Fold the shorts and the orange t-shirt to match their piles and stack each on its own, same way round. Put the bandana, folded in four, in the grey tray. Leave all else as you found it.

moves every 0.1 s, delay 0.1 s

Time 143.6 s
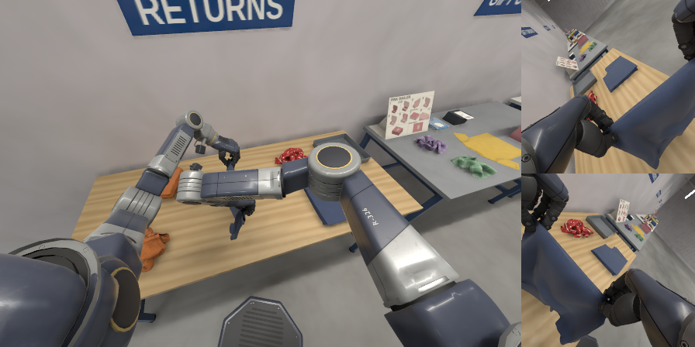C549 R489632330501600500583499555000t521539623i522556627m504550627r488547622l472549609e540565308 L473633381499600500402499478003t517467624i522449626m504450627r487451623l472451609e425600308 E509549

R527498509500488500500e532493505 L508497503501489500500
R526497510500488500500e532490504 L507496502501488500500
R526499510500489500500 L507499500500488500500
R526498511500489500500 L507497501500489500500
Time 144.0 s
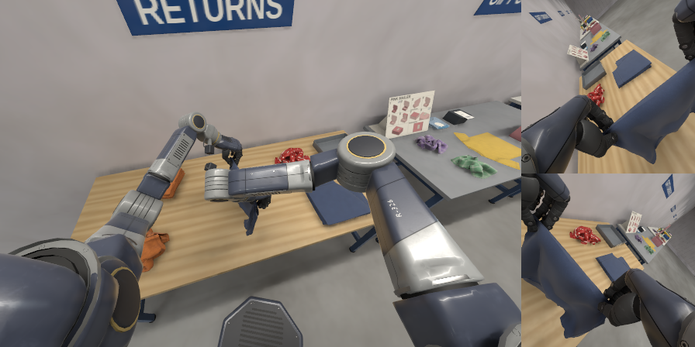C549 R500631335501600500572500569000t521539623i522556627m504550627r488547622l472549609e553560311 L476632382499600500408500461003t516467624i522449626m504450627r487451623l472451609e424601306 E509549

R526498511500489500500 L508497501500489500500
R527498511500489500500 L508498500500489500500
R526498512500489500500 L509498499500488500500
R526498513500489500500 L509497499500488500500
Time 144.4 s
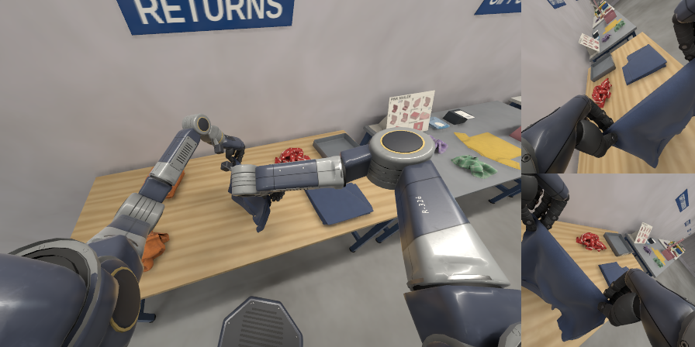C549 R511631340501600500559500581000t521539623i522556627m504550627r488547622l472549609e567557310 L479631383500600500416500446003t516467624i522449626m504450627r487451623l472451609e425603305 E509549

R525498513500489500500 L509497499501489500500
R525497513501488500500 L509498499500489500500
R524497513501488500500 L509498499500489500500
R524498514500489500500 L509497499500489501500
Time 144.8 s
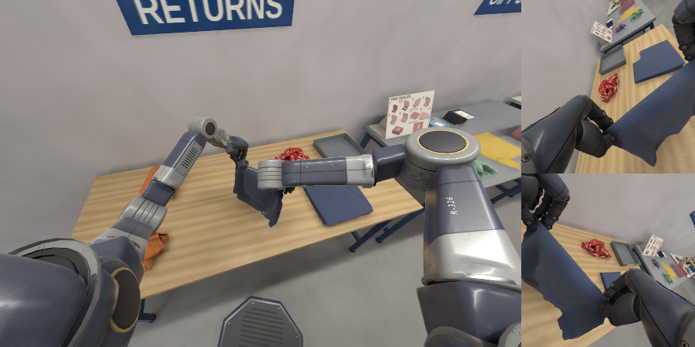C549 R521630347501600500544499590000t522539623i522556627m504549627r488547622l472549609e581555307 L483631384500600499426500432003t516467624i522449626m504450627r486451623l472451609e426605304 E509549

R524498515500489500500 L509497498500488501500
R524498515500489500500 L510498497500488500500
R523498515500489500500 L511498497500489500500e504499501
R522498515501489500500 L511498497500489500500
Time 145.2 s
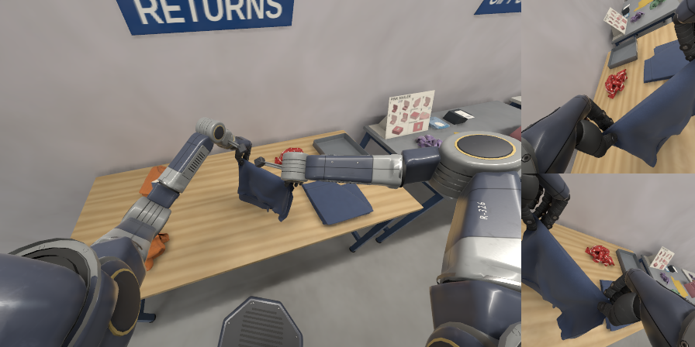C549 R531630354501600500528500596000t522539623i522556627m504549627r488547622l472549609e592554302 L487630383500600499439499421003t515467624i522449626m504450627r486451623l472451609e428607304 E509549

R522498515501489501500t499538479 L510498497500489500500
R522498516500489501500e517497488 L511498496500489500500
R521498516500489500500e513496490 L512497497501488501500
R520498516500489500500 L512498497500488501500
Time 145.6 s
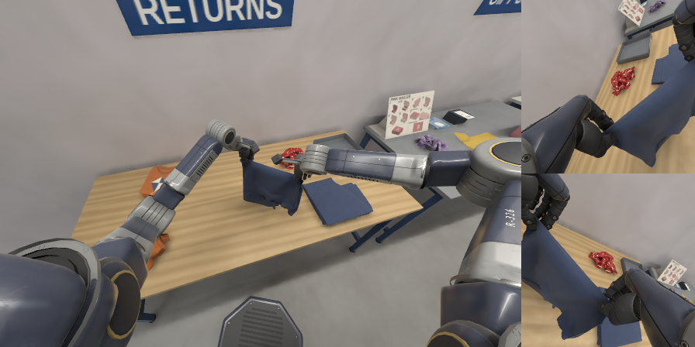C549 R540630361500600500511500599000t523540624i522556627m504549627r488547622l472549609e601553297 L491630383500600499454499411003t515467623i522449626m504450627r486451623l472451609e430607305 E509549

R520498516500489500500 L512498496500489500500
R519497516500489500500 L512497496500489500500
R518497516500489500500 L512498496500489500500
R514498513501491501500 L510498497500491500500
